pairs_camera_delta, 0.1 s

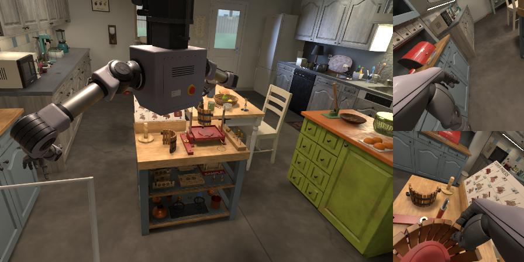R 16 -178 1846, 6 95 31, -98 -1 21, 3, tips 15 37 124, 21 55 126, 5 54 125, -11 47 121, -29 50 109. L -724 189 1104, -7 90 43, 72 35 -60, 96, tips 15 12 123, 26 -105 124, 5 -106 125, -16 -106 122, -40 -102 103. Base. Camera 1653, 7 -90 -43

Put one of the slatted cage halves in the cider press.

R: position x=+0 y=+33 z=+26 rotation rx=+4.9 ry=+1.9 rz=+6.0 grip=-3 thumb thumb_x=+9 thumb_y=+47 thumb_z=-32 index index_x=-3 index_y=-31 index_z=-18 middle middle_x=+0 middle_y=-13 middle_z=-8 ring ring_x=+0 ring_y=-4 ring_z=-2 little little_x=+0 little_y=+0 little_z=+0 | L: position x=+0 y=+0 z=+0 | base forward=+0 left=+0 turn_left=+0.0
